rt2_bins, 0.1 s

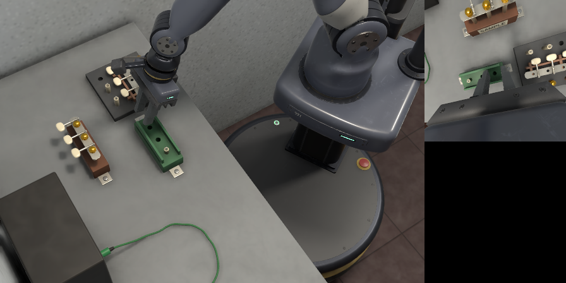R 355 -319 79, 28 -15 -95, -48 -88 0, 27. Camera 904 104 1116, -46 -22 -86, -48 88 4

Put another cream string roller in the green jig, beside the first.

0 120 111 128 128 128 128 192
